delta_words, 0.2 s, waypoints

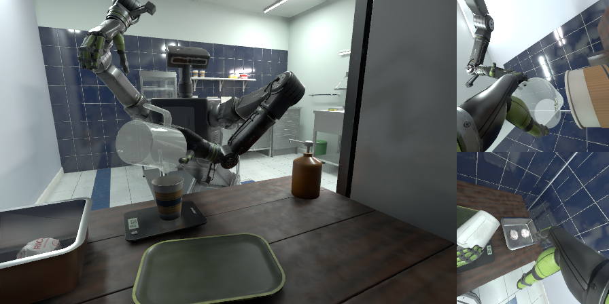R -333 -85 710, 0 100 0, -34 0 -94, 96, tips 15 -12 123, 21 106 124, 4 106 125, -13 107 122, -28 104 102. L -172 139 644, -39 -12 -91, 80 45 -40, 96, tips 16 9 122, 21 -118 116, 4 -115 120, -13 -111 119, -28 -109 99. Camera 1087, 0 22 97, 100 0 0

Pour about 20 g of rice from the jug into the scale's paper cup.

R right 0 tipaway 0 L near 1 tipnear 1t497467501i500523507m499520503r501503501l500499499
